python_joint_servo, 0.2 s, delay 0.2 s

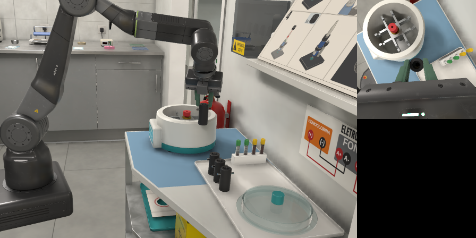R joints 23 31 64 29 77 101, 597 -177 209, 31 38 -87, 78 -63 0, 29. Torso joints 407. Base. Camera -16 -1128 532, 45 83 -32, 88 -46 5
arm.servo_j([0.401, 0.548, 1.118, 0.498, 1.350, 1.765])
arm.gripper.move(0.029)
torso.move(0.407)
base.move(0.000, 0.000, 0.000)

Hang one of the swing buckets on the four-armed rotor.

arm.servo_j([0.247, 0.487, 1.195, 0.483, 1.273, 1.882])
arm.gripper.move(0.021)
